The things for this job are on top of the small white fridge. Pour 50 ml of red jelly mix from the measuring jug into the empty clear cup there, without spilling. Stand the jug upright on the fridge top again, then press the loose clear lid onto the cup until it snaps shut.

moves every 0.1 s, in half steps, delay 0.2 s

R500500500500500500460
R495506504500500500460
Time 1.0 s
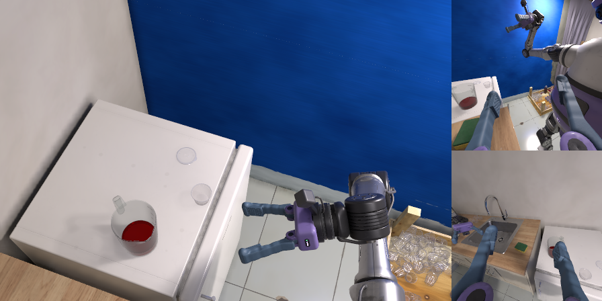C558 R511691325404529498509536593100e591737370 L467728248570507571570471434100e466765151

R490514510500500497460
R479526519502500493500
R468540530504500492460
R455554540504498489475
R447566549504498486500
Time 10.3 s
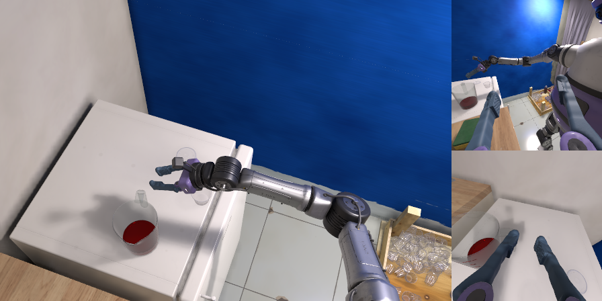C558 R460775396412545516522510597030e582760365 L467728248570507571569471434100e466765151

R528538483506482511500
R520526490503488508500
R511514494502492506500
hold
hold
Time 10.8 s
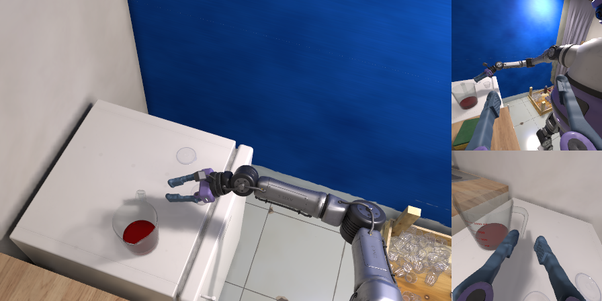C558 R467785393406535502505506600030e593765361 L467728248570507571569471434100e466765151

R499500498
hold
hold
R494502499
R487504500
R476510501
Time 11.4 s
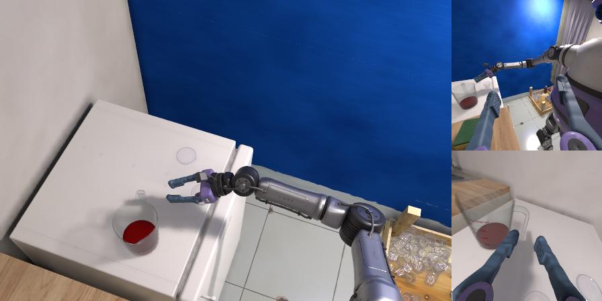C558 R467785392406534501504506600030e593766360 L467728248570507571569471434100e466765151

R466514502
R454516500
R446518499
R449518500
R454518500
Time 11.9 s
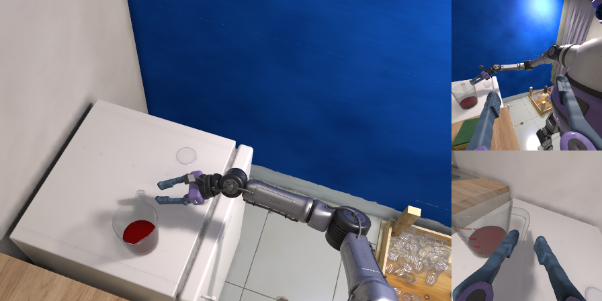C558 R458789392406534501503506600030e585770359 L467728248570507571570471434100e466765151

R463514501
R470510501
R481506502
R490506500
R494502499
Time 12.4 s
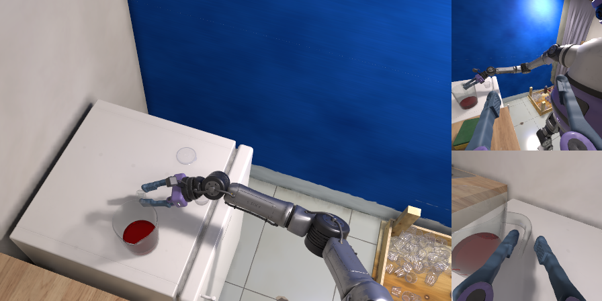C558 R447793392406534501503506600030e572774357 L467728248570507571569471434100e466765151

R497500500
hold
hold
R500500500500500500470
hold
hold
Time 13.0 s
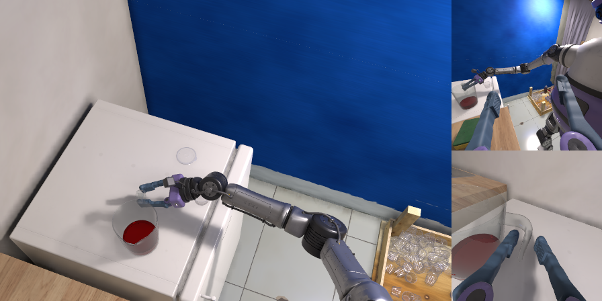C558 R446793392406534501504506600030e570774356 L467728248570507571569471434100e466765151

hold
hold
hold
R501494502
R501486502
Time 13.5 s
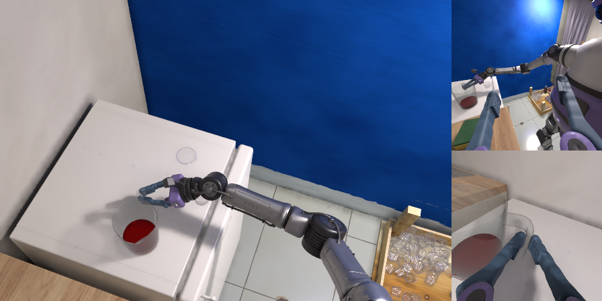C558 R446793392406534501503506600009e570774356 L467728248570507571569471434100e466765151

R500470500497498500500
R499452498
R503436500496496498500
R505424503496494498500
R516422518504496499500
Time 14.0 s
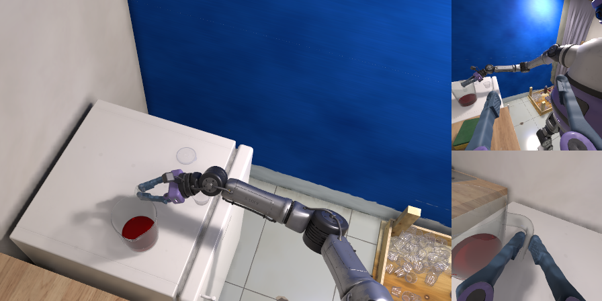C558 R446786392406535500502506600009e571771358 L467728248570507571569471434100e466765151

R534436537520498500500
R549452553530498499500
R556466558533498500500
R554472559533500500500
R554474559533500500500e535486506
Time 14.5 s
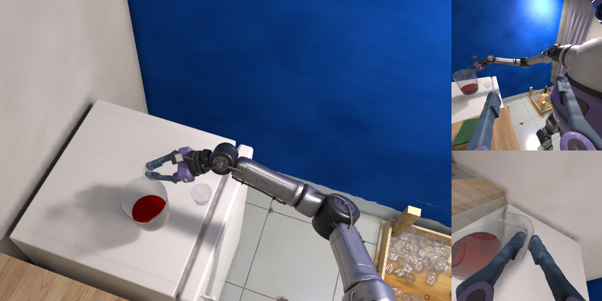C558 R455769402407536503499489599009e576762364 L467728248570507571569471434100e466765151

R554474559533500500500
R556476561534500498500
R556478561534502498500
R556484558534500498500
R555494556533500500500
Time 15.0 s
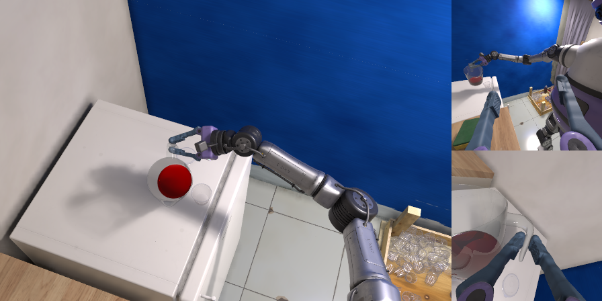C558 R470763418407534515498456590009e586757366 L467728248570507571569471434100e466765151

R552506556531500501500
R547516552530500499500
R540520545526502500500
R533522535520502500500
R527524527517500499500
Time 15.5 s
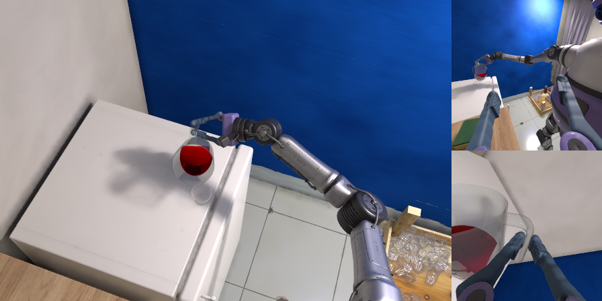C558 R484764434407529525498430572009e592758365 L467728248570507571569471434100e466765151

R520520520513500500500
R513512513507500499500
R507506505
R503500500500500500500
R500498500
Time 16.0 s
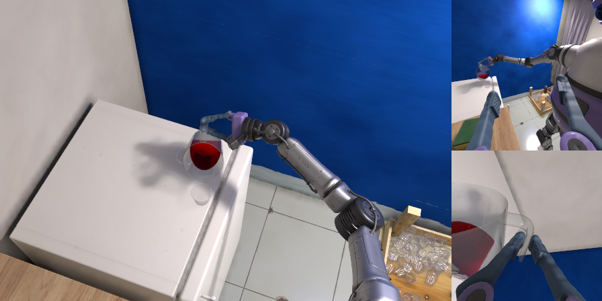C558 R489769440408526529498422562009e591763362 L467728248570507571569471434100e466765151

hold
hold
hold
hold
hold
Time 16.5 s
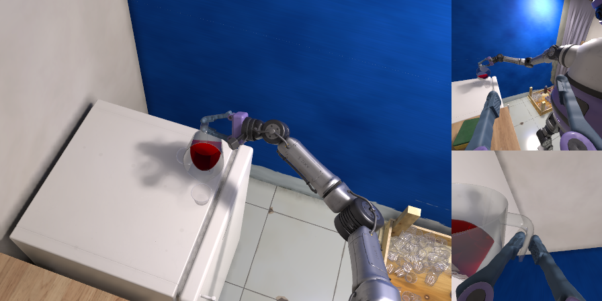C558 R489770440408526529498422562009e591764362 L467728248570507571569471434100e466765151

hold
hold
hold
hold
hold
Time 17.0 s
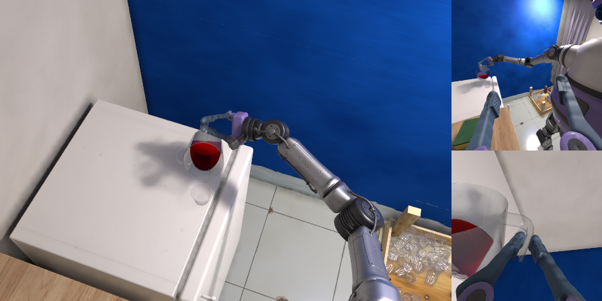C558 R489770440408526529498422562009e591764362 L467728248570507571569471434100e466765151

hold
hold
hold
hold
hold
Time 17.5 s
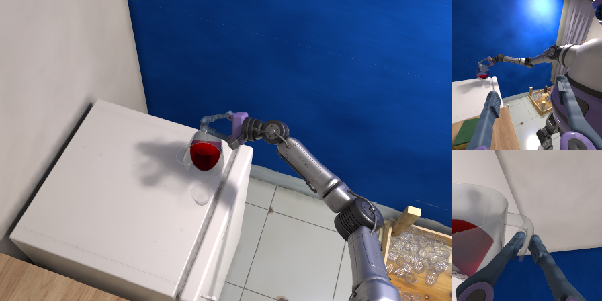C558 R489770440408526529498422562009e591764362 L467728248570507571569471434100e466765151

hold
R500498497503500500500
R500500497505500503500
R501502494507500502500
R501502494507500502500
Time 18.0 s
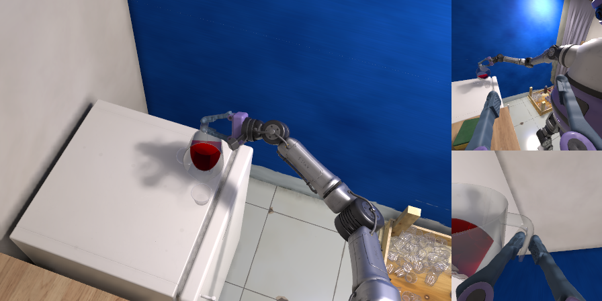C558 R489769440408525529498420561009e591764362 L467728248570507571569471434100e466765151

R499500493510500503500
R500498490510500503500
R501498489511500501500
R500500487510500500500
R499498488510500500500
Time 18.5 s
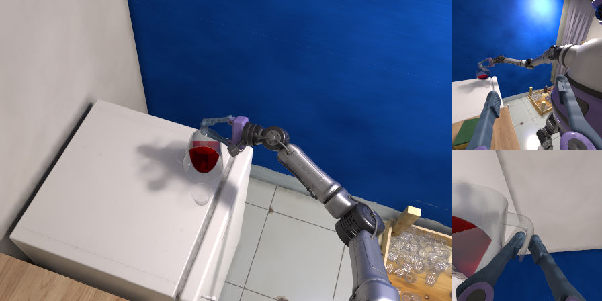C558 R489770438407520531500415553009e592767360 L467728248570507571569471434100e466765151

R499494488510500500500
R501494489508500501500
R500492490507500499500
R499492493506500501500
R501492494506498501500
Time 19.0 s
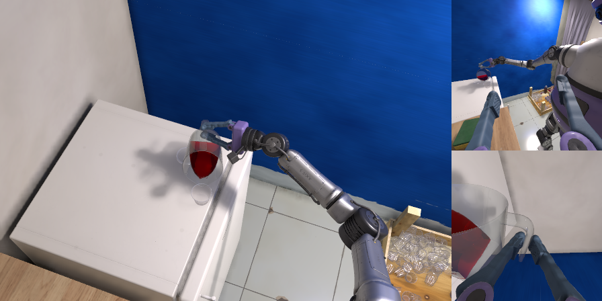C558 R489770435407517533500411545009e595769358 L467728248570507571569471434100e466765151

R502494496
R500496497
hold
R499496498503500500500
R500496497
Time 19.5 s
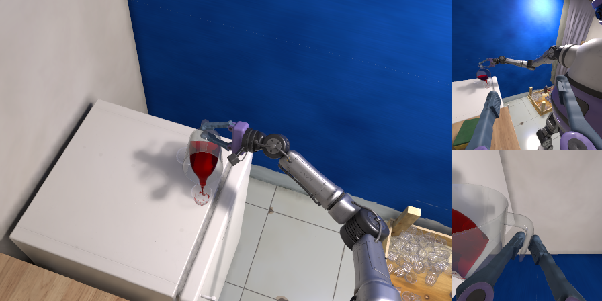C558 R489769434407516533499409542009e596770358 L467728248570507571569471434100e466765151

hold
R500498497
hold
hold
R500498500
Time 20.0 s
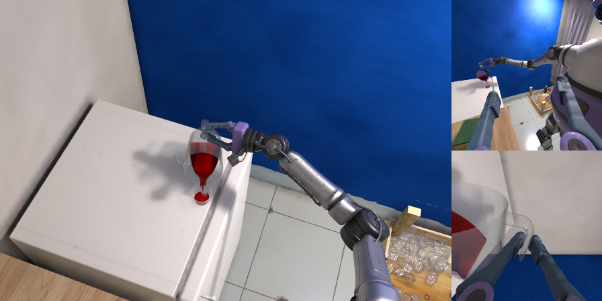C558 R489768433407516533499409541009e596770358 L467728248570507571569471434100e466765151

hold
hold
hold
hold
R500496497502502499500
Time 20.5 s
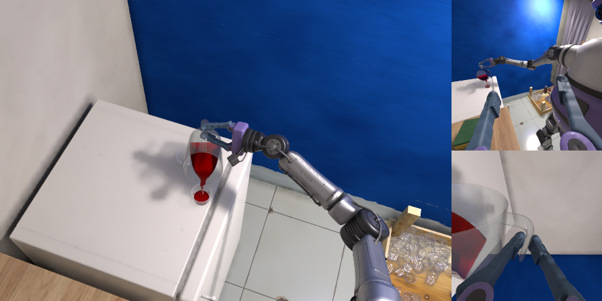C558 R489768434407516533499409541009e596770358 L467728248570507571569471434100e466765151

hold
hold
R502498499501498502500
hold
R499496498
